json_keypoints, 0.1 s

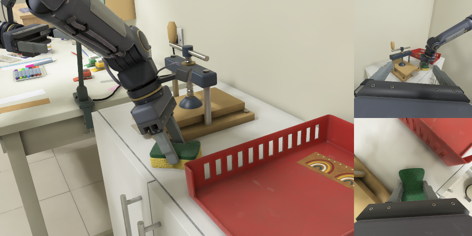R 557 -136 27, 27 -23 -93, -65 -76 0, 51. L 426 198 211, 64 -76 -7, -77 -64 -1, 110. Camera 287 -719 396, 39 82 -42, 89 -46 -7
{"right": {"points": [524.3, -108.4, 138.8, 580.3, -108.6, 26.8, 534.2, -163.1, 26.6]}, "left": {"points": [348.5, 289.5, 219.0, 375.9, 156.1, 209.7, 475.4, 239.7, 211.4]}}

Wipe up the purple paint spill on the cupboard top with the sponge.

{"right": {"points": [516.7, -99.6, 137.4, 571.5, -100.3, 25.1, 526.3, -153.7, 25.1]}, "left": {"points": [348.5, 289.7, 219.0, 375.9, 156.3, 209.6, 475.4, 240.0, 211.4]}}
